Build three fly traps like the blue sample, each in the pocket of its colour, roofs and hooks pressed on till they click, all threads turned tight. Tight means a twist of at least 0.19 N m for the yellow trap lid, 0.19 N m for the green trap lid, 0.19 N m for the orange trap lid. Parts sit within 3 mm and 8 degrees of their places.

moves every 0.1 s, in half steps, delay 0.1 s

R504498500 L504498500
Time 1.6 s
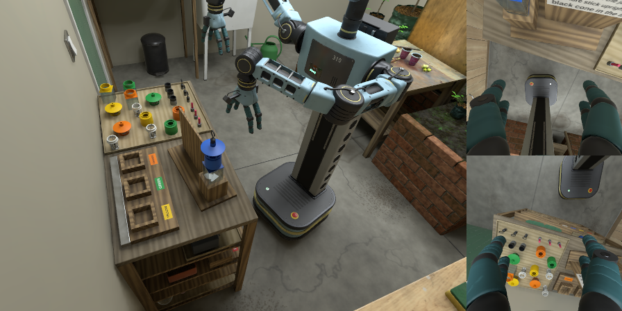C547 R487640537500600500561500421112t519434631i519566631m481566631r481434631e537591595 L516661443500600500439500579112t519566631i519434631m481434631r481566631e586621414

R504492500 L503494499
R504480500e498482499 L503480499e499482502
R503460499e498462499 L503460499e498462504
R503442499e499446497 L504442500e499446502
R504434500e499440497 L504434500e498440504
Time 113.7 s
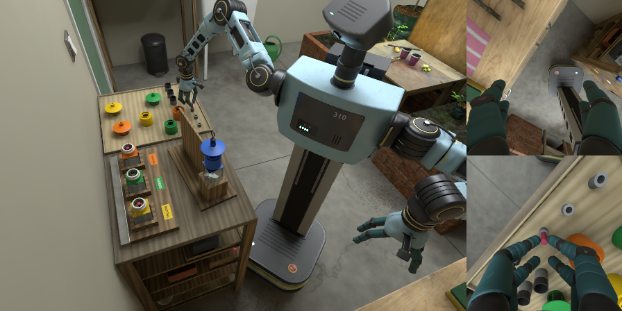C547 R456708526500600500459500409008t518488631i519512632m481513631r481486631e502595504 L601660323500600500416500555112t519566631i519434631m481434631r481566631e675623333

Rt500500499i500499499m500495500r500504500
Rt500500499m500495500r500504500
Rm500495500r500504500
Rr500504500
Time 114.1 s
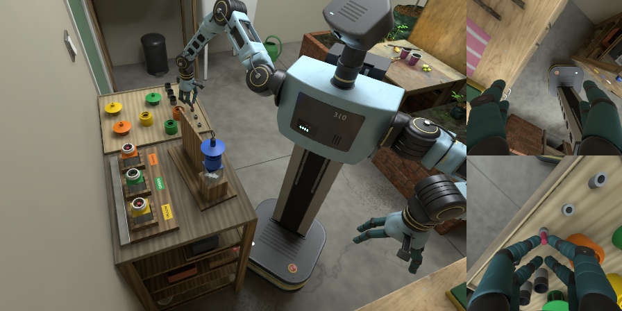C547 R456708526500600500459500409008t518488631i519512631m481507631r481491631e501595504 L601660323500600500416500555112t519566631i519434631m481434631r481566631e675623333

Rr500504500
Rt500503499i500495498m500496498r500504498
Rt500506498i500490496m500491495r500508496
Rt500509496i500486494m500487493r500512493
Rr500511494
R502496501m500488494
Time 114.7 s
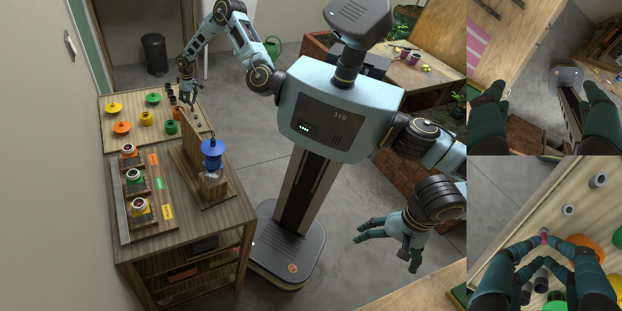C547 R456708526500600500459500409005t518489631i519510631m481505631r481493630e501595504 L601660323500600500416500555112t519566631i519434631m481434631r481566631e674623333

R502474501r500511495
R500450496500498500500
R491424481500494500500
R480410459500488500500
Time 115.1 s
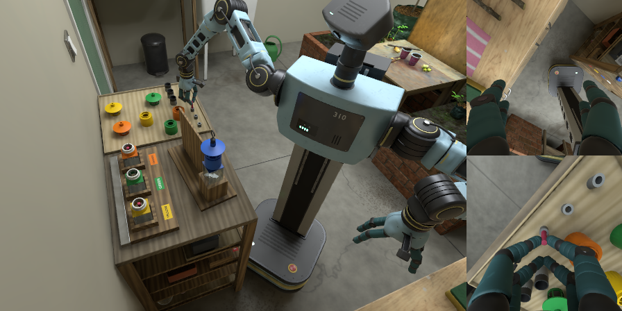C547 R456705526500600500460500409005t518490630i519510631m481505631r481493630e503593503 L601660323500600500416500555112t519566631i519434631m481434631r481566631e675623333

R463412433500484500500e514450471
R451422408498480499500
R442438389498478499500
R438452377498476499500
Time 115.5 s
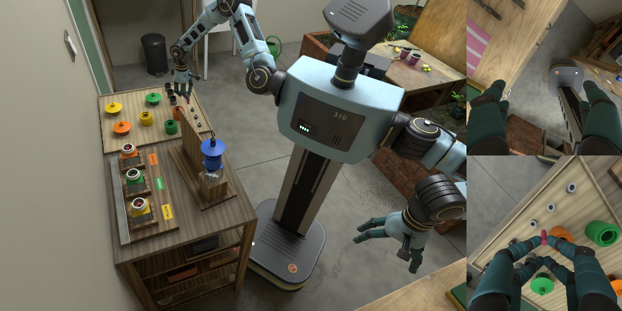C547 R451692518500600501466500406005t518490630i519510631m481505631r481493630e505585499 L601660323500600500416500555112t519566631i519434631m481434631r481566631e674623333

R437464370498474499500
R439474364498474499500
R442476363498472499500e460496466
R447480361497472501500e461502469
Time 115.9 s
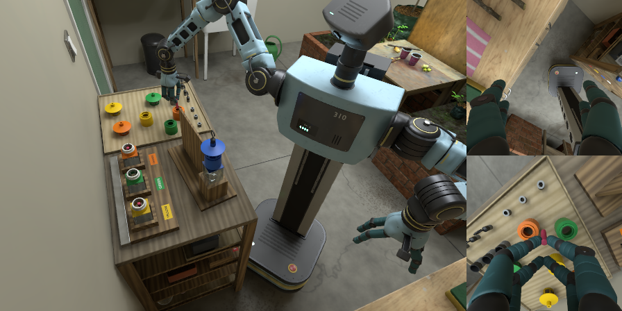C547 R441685498500600501479501402005t518490630i519511631m481505631r481493630e500581492 L601660323500600500416500555112t519566631i519434631m481434631r481566631e674623333

R450480360497470501500e459504468
R452480359497470501500e458508465
R457480359499470502500e454510464
R459480360499470502500
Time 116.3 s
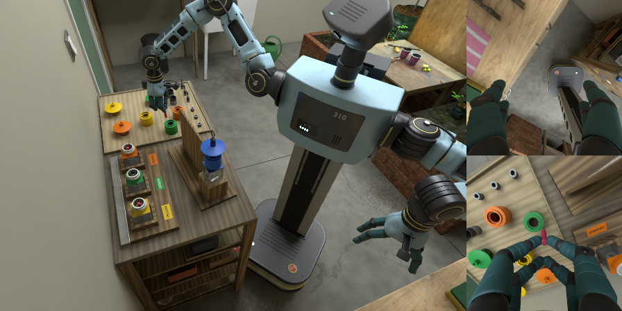C547 R433682477501600501495501400005t518490630i519511631m481505631r481493630e493581486 L601660323500600500416500555112t519566631i519434631m481434631r481566631e675623333

R461478358497470501500
R466478358497470501500
R468478357497470501500
R473480355497470501500
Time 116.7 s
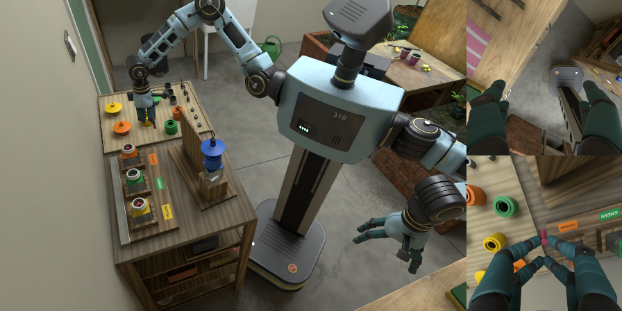C547 R426679455500600501511501401005t518490630i519511631m481505631r481493630e485583480 L601660323500600500416500555112t519566631i519434631m481434631r481566631e675623333

R476480354497472501500
R478480355497474501500
R481482353497474501500
R484484355497476501500
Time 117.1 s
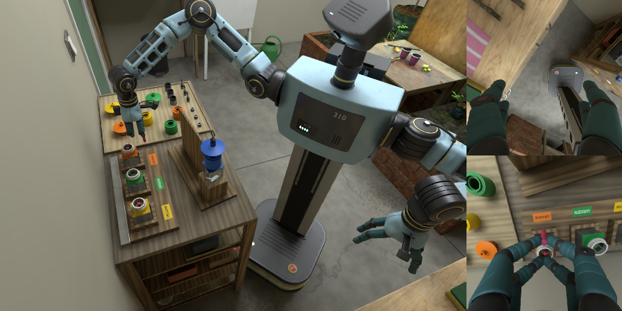C547 R421676432500600501526501403005t518490630i519511631m481505631r481493630e478587471 L601660323500600500416500555112t519566631i519434631m481434631r481566631e675623333

R490492362497478501500
R493498371497480501500
R497506397497482501500
R499510424496486500500
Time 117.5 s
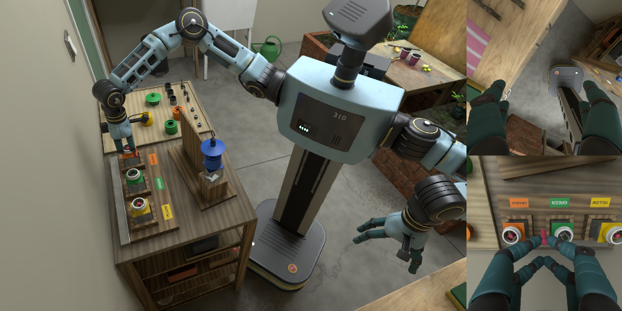C547 R418674410500600501538501407005t518490630i519511631m481505631r481493630e472591457 L601660323500600500416500555112t519566631i519434631m481434631r481566631e675623333

R501514451497490501500
R501516470
R500516485
R500514494
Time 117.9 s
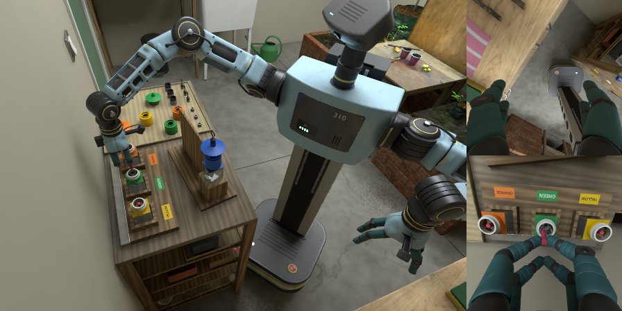C547 R418676400500600501543501410005t518490630i519511631m481505631r481493630e470593449 L601660323500600500416500555112t519566631i519434631m481434631r481566631e675623333

R501510498
R502506501498500499500
hold
hold
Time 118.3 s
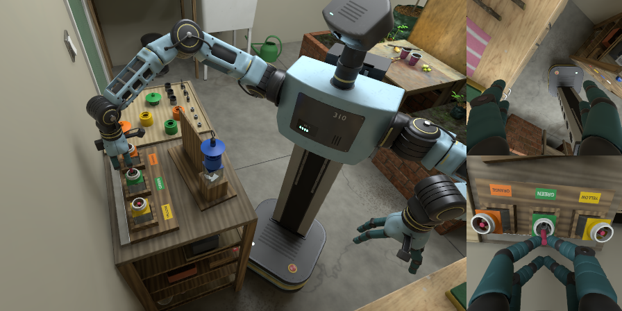C547 R418678399500600500544500410005t518490630i519511631m481505631r481493630e469594448 L601660323500600500416500555112t519566631i519434631m481434631r481566631e675623333

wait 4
R503498503
hold
hold
hold
R503510503496500500500
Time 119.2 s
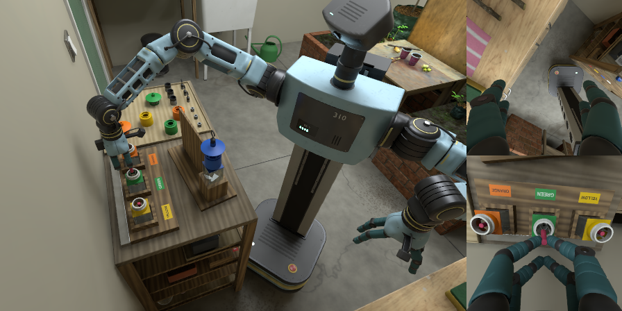C547 R418678399500600500544500410005t518490630i519511631m481505631r481493630e469594448 L601660323500600500416500555112t519566631i519434631m481434631r481566631e675623333

R504522506494500500500
R504534506494500500500
R502538505
R501538503
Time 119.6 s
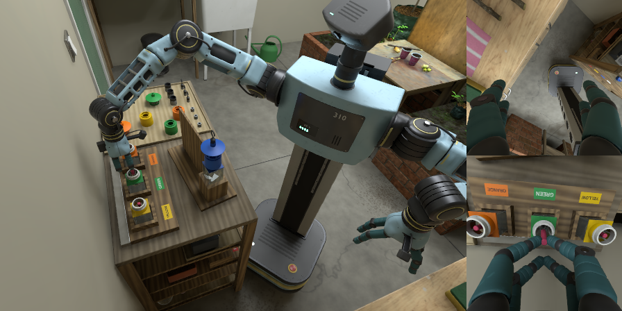C547 R418682399501600497544497410005t518490630i519511631m481505631r481493630e469595450 L601660323500600500416500555112t519566631i519434631m481434631r481566631e675623333

R502536501
R502530501
R502522501
R501512503
